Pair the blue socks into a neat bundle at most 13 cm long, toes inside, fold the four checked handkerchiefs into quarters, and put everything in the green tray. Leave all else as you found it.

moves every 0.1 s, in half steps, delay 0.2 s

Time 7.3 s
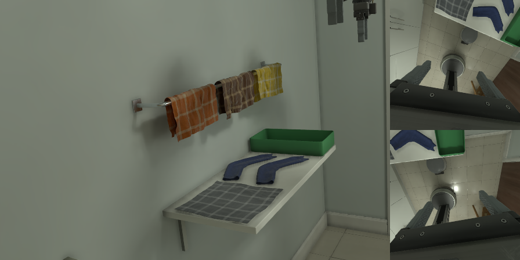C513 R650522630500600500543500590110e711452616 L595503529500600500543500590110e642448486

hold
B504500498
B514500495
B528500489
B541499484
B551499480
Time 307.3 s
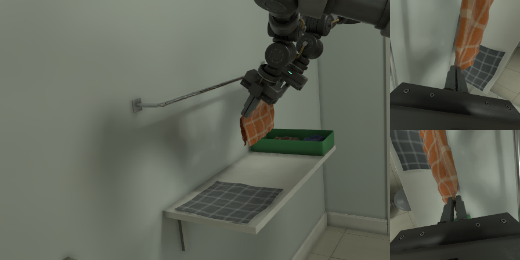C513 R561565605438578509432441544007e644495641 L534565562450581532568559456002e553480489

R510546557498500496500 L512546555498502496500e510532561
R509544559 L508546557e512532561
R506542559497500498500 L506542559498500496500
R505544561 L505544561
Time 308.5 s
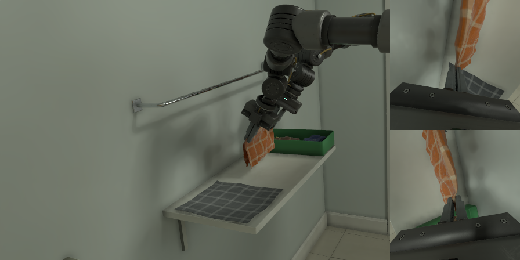C513 R563593636443582506429447546007e656513654 L536593594455585529571553454002e561502520

R498518503 L499520504e506510509
R503518500 L501520498502500501500
R505522496502500501500 L505520496502500504500
R509526494503500502500 L509524494502500504500
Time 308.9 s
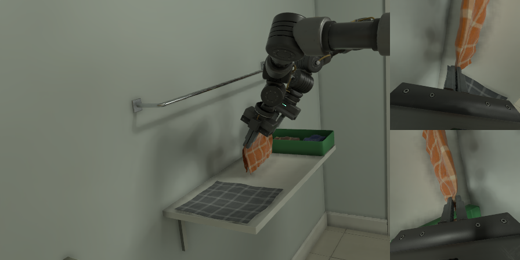C513 R562599637442582506429447546007e656518653 L535599595455585529571553454002e563508523

R515522489504500505500 L515522489504500505500
R523518485504500508500 L525520483505500506500
R530514482506500509500 L530516480504500508500
R533514479506500509500 L533514479504500508500
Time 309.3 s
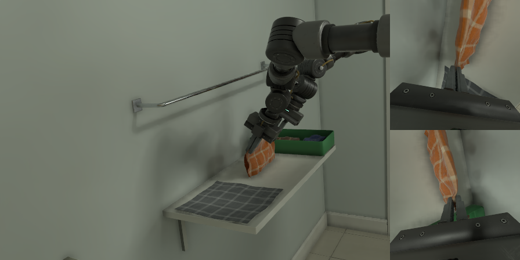C513 R565603636440579508431443544007e658521655 L538604593452582531569557456002e562511522

R533518479504500508500 L530516480504500508500
R529522481504500508500 L529522481504500508500
R526524482504500508500 L527524483504500508500
R526524484505500506500e515520506 L527524483505500506500
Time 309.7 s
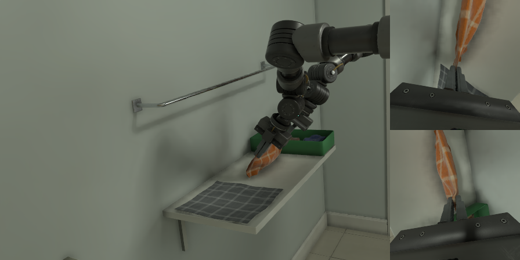C513 R571607631435575511435437542007e663526657 L544607589447578534566563458002e562513521

R527522483507500508500e514520505 L526522482507500508500e494534491
R526522482506500509500e515522503 L526522482506500509500e496540495
R526524482504500508500 L526524482504500508500e504536501
R526524484504500508500 L526524484504500508500e509528509
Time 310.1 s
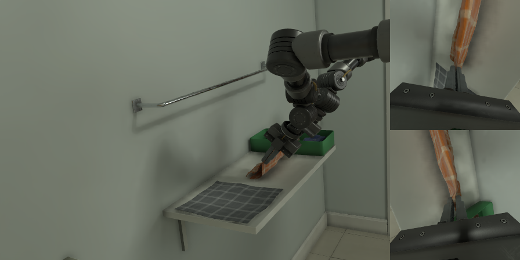C513 R577612628431571514438432540007e666530658 L550612586443574537562568460002e561520521

R529524484504500508500 L528524486504500508500e510530510
R529524484504500508500 L527524483506500509500e509528511
R526524482505500506500 L526524482504500508500e512530511
R526522482505500506500 L526522482505500506500
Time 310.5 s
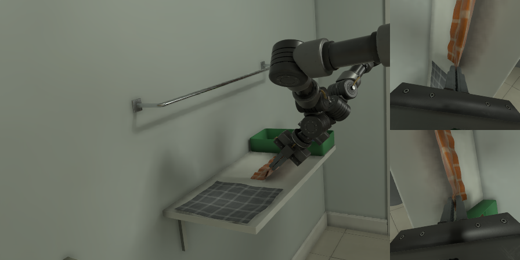C513 R582617625427567516442428538007e670536659 L555617582439569539558572462002e563525522

R523520482505498506500 L523520485504500505500
R519518487504500505500 L521518485504500505500
R514512491502500504500 L517512490502500504500
R510506493 L510508493
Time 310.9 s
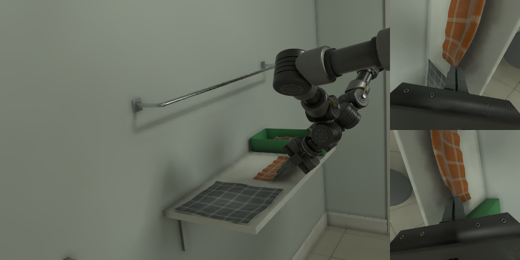C513 R587621621425563518445424535003e672542658 L560621579437565541555576465002e565532524

hold
R503502500 L501502498
hold
R500500500
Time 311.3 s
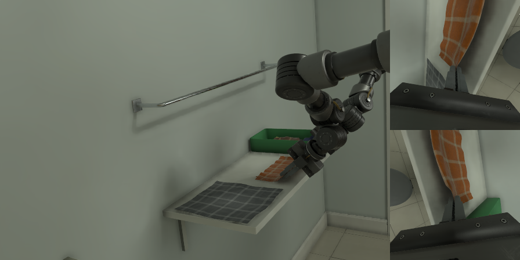C513 R588622621424562518446424535003e673543658 L561622578436565542554576465002e566534524

hold
R498498499502500501511 L500500500502500501512
hold
R501500498500500500500 L500500500500500500500
L500498500
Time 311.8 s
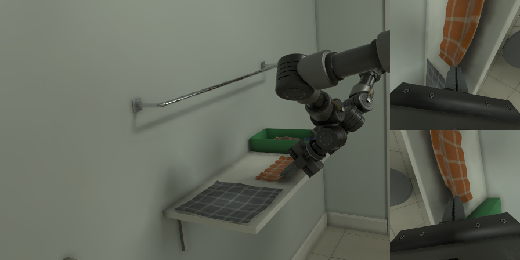C513 R588622621424562519446423534008e673543658 L561622578436564542554577465002e566534524

hold
R500500500
R501500498 L501500498
R505500496 L505500496
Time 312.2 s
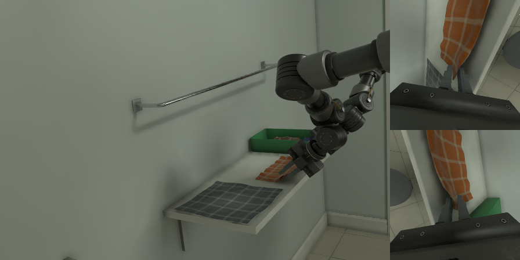C513 R588622621424562519446423535014e673543658 L561622578436564542554576465014e566534524

R509500494 L510498493
R513498492 L513496492
R517494490e519512504 L517494490
R519488487e525514506 L519490487
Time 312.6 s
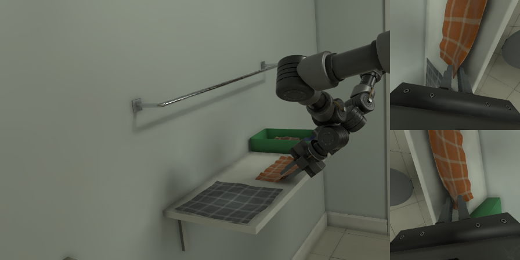C513 R590622619424562519446423535014e673544658 L563622577436564542554576465014e566535524

R518482489e521508505 L519484487e511498515
R515476489 L516476492e516478526
R509476491498502499503 L508476493500500500500e509470521
R501482496495504496500 L499484492500502497500
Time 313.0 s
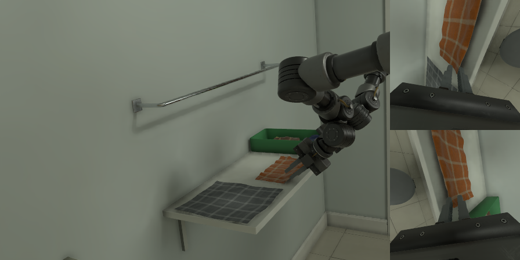C513 R594618617424562519446423535014e677545659 L567619575436564542554576465014e568534527

R494484498489508492505 L494492488499502492504
R491482499487514488500 L489490485499504487500
R488476499485518484505 L487486483501506486506
R490476497481520481500 L487484483499508484500
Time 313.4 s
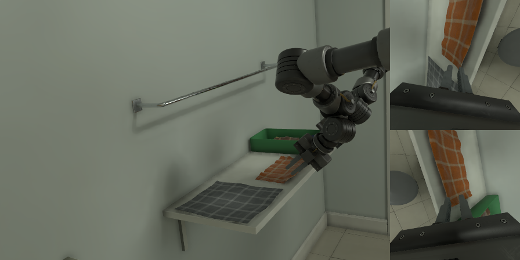C513 R593615617427566518445427541021e677543660 L566616573439567542556574464015e566530526

R487474501480522480506 L489484482500508483503
R490476500478522479500 L489482482500510483500
R488478499478522479506 L489482482500510480503
R488482496478522479500 L487484483500508480500
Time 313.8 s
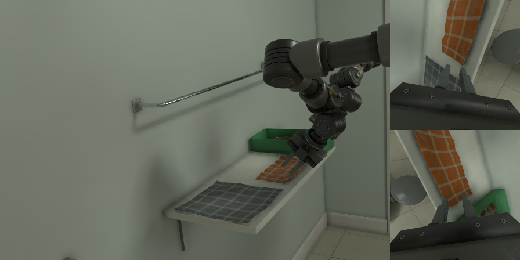C513 R591609616440578518444443560032e665535656 L564613569450574546563567460023e555521510

R489486495478522479506e458464479 L489484485501508481503
R489490495480522480500 L491484486500510483500
R488494493481524481503 L492484487500508483500
R488498493485528484500 L492486487499506484500
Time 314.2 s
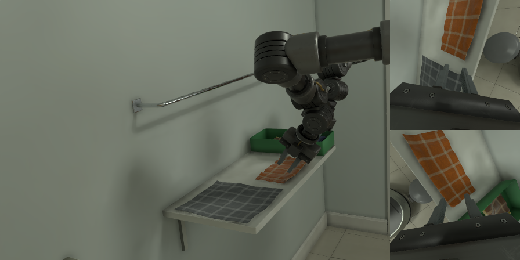C513 R589606615454588513447461576044e657528653 L561609566463580548569558456029e548516495

R485498494487530488500 L491486489499504487503
R485502494489532492500e466488475 L491486489498504489500e494480468
R485502494489532492504e463478473 L491486489500502490500e492480470
R485502494491532491500e461472469 L491486489500502490500
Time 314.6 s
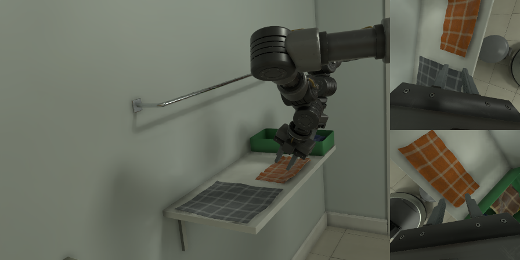C513 R586606614465593512462474589047e650526648 L559606564473583549572551453032e546513487

R483500493491532491500e462476467 L492486487500502490503
R484502491491532491500e468482472 L491484489500502490500
R484502491490534490504e468482469 L491486489500502490500
R484502491489534492500e468482466 L491486491498502489500
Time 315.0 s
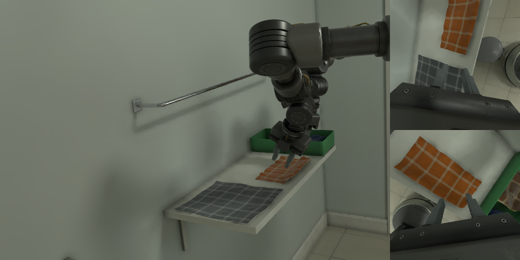C513 R582607613474596513482482597051e643521642 L558603561480585549575546452035e545510481

R483502490490534493503e471484469 L493488490498502489503
R483502490490532493500 L491486491500502490500
R484504488491532491500 L494490491500502490500
R482502487491532491500 L493484492500502490500
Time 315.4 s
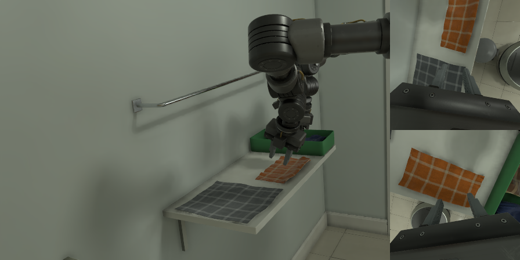C513 R579608611483598511505489599058e637519636 L556601559487586549578540451038e545508476

R483506485491532491504e476498465 L493488492498504489503
R481506486490534493500 L493488492500504490500
R481504486490534493500 L495490494500502490500
R482508484490534490500e478502459 L495490494500502490500
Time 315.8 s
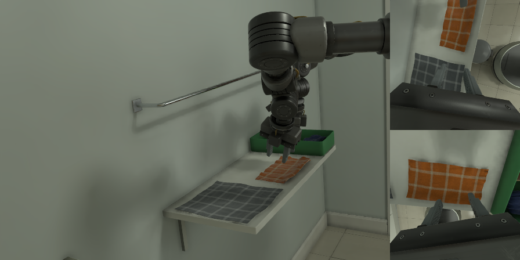C513 R575608608491599508528495596062e632519629 L555598558494587549579534449041e544506471

R482508484491530491503e476498458 L495490496500502490500
R482506487492526494500e480502466 L497490498499502492500
R487506491494520495500 L500492497499500492503
R492504494495514496500 L498494499
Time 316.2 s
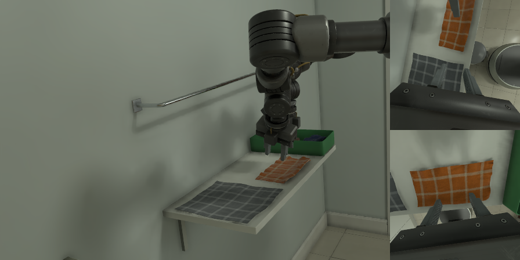C513 R571610605498600502548499588065e627520621 L554596557501587548581528448041e544506469

R495502496498510499500 L500498500500500497500
hold
hold
R501500498
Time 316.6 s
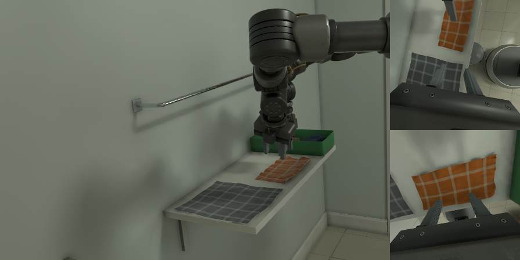C513 R570610604500600500555500584065e625521618 L553596556503588548581526448044e544505468

hold
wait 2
R500506500
R502512501
R502520501
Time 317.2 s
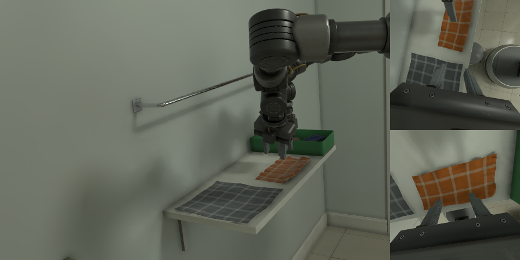C513 R570610604500600501554500584065e625522618 L553596556503588548581526448044e544505468

R502524501
R500530500
R499532502500502500500
R502536501
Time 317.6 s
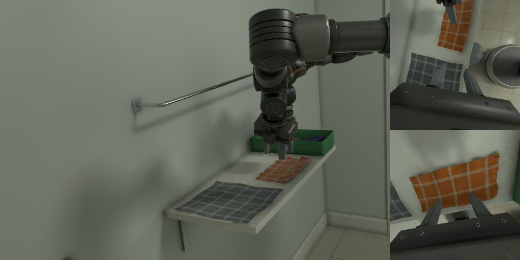C513 R570615604500600500554500584065e625525617 L553596556503588548581526448044e544505468

R502536501
R502530501
R502526501500502500500
R500518500
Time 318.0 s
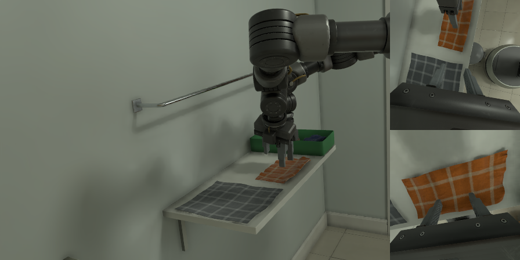C513 R570622604500600500555500583065e625530615 L553596556503588548581526448044e544505468

R500512500
R500506500
hold
hold
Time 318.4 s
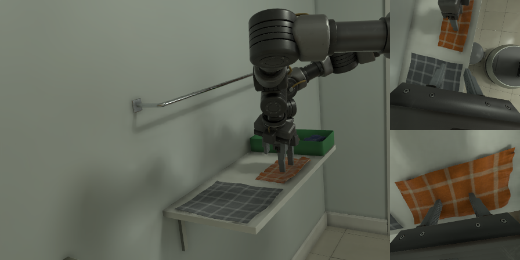C513 R570626604500600500556500583065e625532614 L553596556503588548581526448044e544505468

hold
R500502500
R500504500
R500506500
R502506501
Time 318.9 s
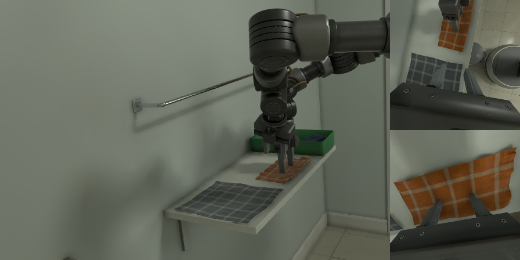C513 R570626604500600500556500583065e625532614 L553596556503588548581526448044e544505468

R502506501
R502506501500500500490 L500500500
hold
hold
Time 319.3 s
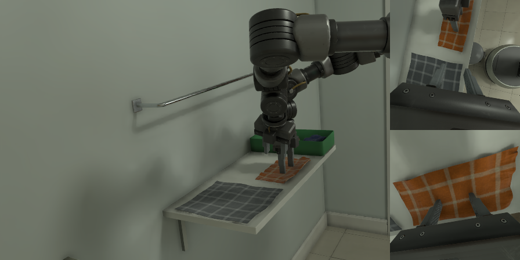C513 R570626604500600500556500583061e625533614 L554595556503588548581526448044e544505468

hold
R500504500500500500490
hold
R502506501500500500497
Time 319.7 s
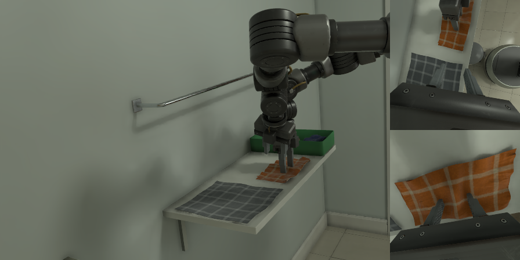C513 R570626604500600500556500583045e625533614 L553596556503588548581526448044e544505468

hold
R502504501500500500490
hold
R500506500
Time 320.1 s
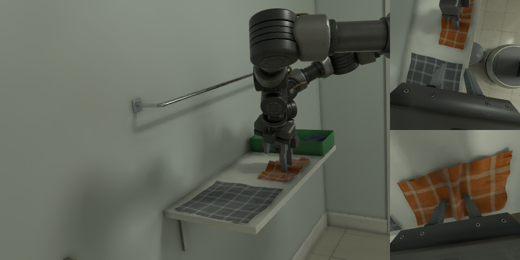C513 R570626604500600500555500583033e625533614 L553595556503588548581526448044e544505468

hold
R500506500501500498490
hold
R502506501500500500497
hold
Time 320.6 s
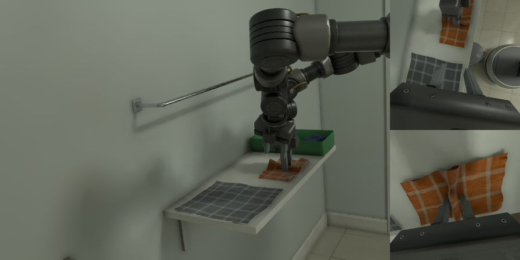C513 R570626604500600501555500583023e625533613 L554595556503588548581526448044e544505468

R500506503500500500490
hold
R500504500
hold
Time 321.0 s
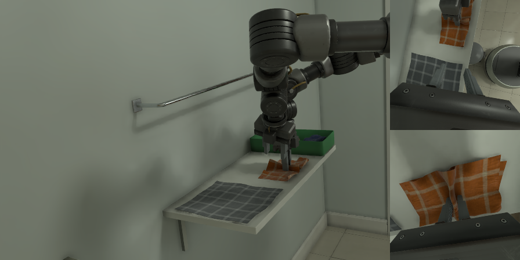C513 R570626604500600500555500583011e625533613 L554595556503588548581526448044e544505468

R502506501500502500495
R502506501500502500495
hold
hold
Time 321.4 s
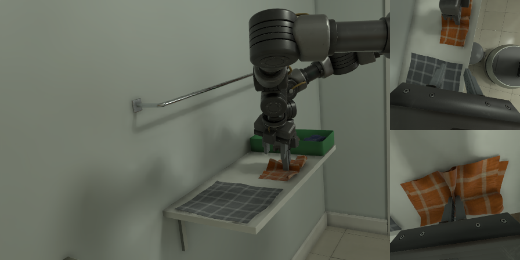C513 R570626604500600500556500583003e625533614 L553596556503588548581526448044e544505468

hold
hold
hold
R502504501
hold
R502506501
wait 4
R502504501
hold
R502506501
hold
hold
hold
R502504501
hold
R502506501
hold
hold
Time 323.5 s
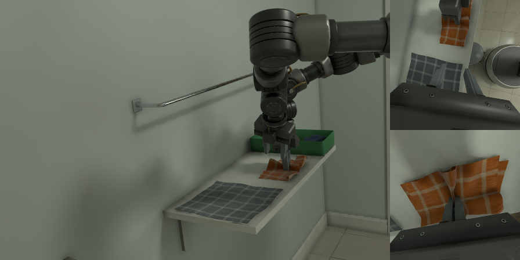C513 R570626604500600501556500583003e625533614 L553596556503588548581526448044e544505468

hold
hold
R502504501
hold
R502506501
hold
hold
hold
R502504501
hold
R502506501
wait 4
R502504501
hold
R502506501
hold
hold
hold
R502504501
hold
R502506501
hold
hold
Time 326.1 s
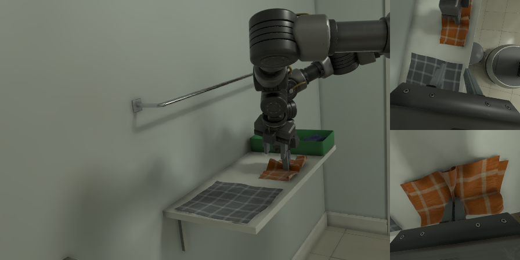C513 R570626604500600501556500583003e625533614 L553596556503588548581526448044e544505468

hold
hold
R502504501
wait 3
R502502501
hold
R502500501
R502496501
R502494501
R500490500
R500488500
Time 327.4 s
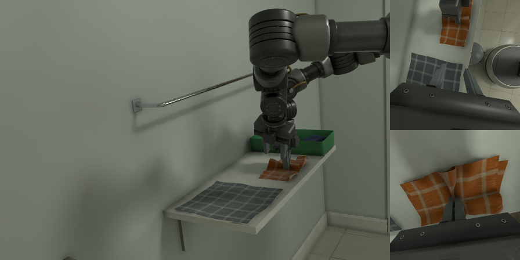C513 R570626604500600501556500583003e625532614 L553596556503588548581526448044e544505468

R498484499
R500482500
R500480500
R502478501
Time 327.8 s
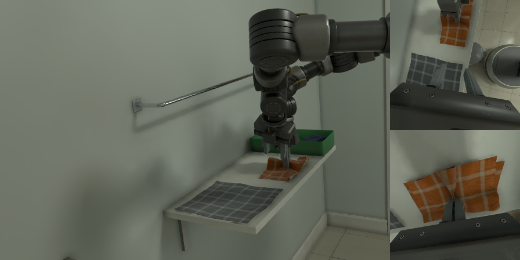C513 R570623604500600501556500583003e625530615 L553596556503588548581526448044e544505468

R500476500
R500476500
R500476500
R502476501
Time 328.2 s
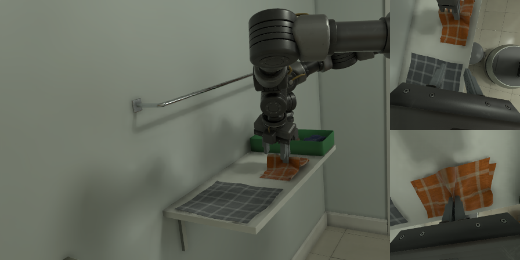C513 R570618604500600501556500583003e625527617 L553596556503588548581526448044e544505468

R500478500
R500482500
R501490498
hold
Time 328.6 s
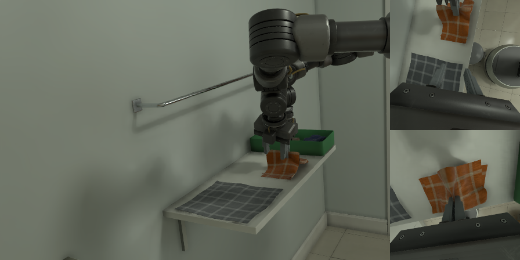C513 R570614604500600501556500583003e626525618 L553596556503588548581526448044e544505468

R500500500
hold
hold
hold
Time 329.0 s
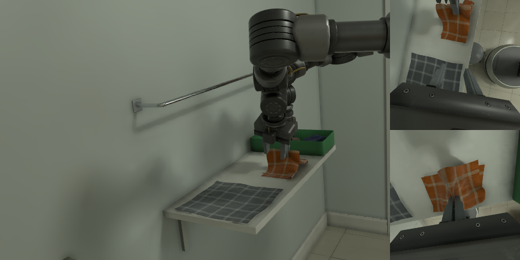C513 R570613604500600501556500583003e626524618 L553596556503588548581526448044e544505468

R500494500
R500490500
R500484500
R500480500498498499500e502478501
R499476502e500468500
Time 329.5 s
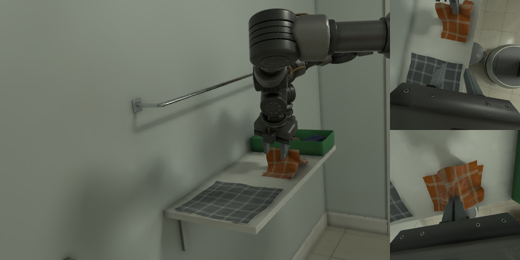C513 R570612604500600501556500583003e626523618 L553596556503588548581526448044e544505468

R499474502e497470500
R499474502e502474501
R498474503e500476500
R496472505500496500500e497474500
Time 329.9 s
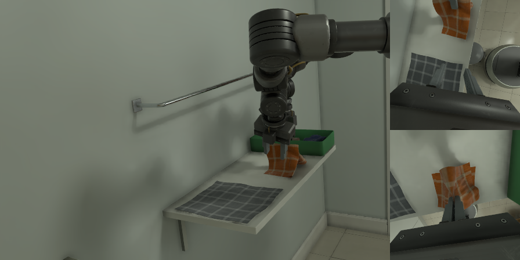C513 R570607605500600500555500583003e625518618 L553596556503588548581526448044e544505468

R496474505500492500500e497474500
R496474505500490500500e499478502
R496474505500490500500e500480500
R497478508500492500500e500480500
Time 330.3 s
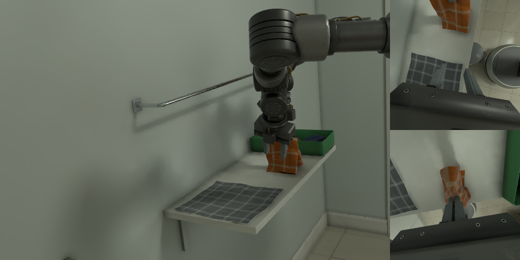C513 R569601606500600500552500586003e625513618 L553596556503588548581526448044e544505468

R497482508500494500500e500484500
R498486506500494500500
R498490503
R499494502
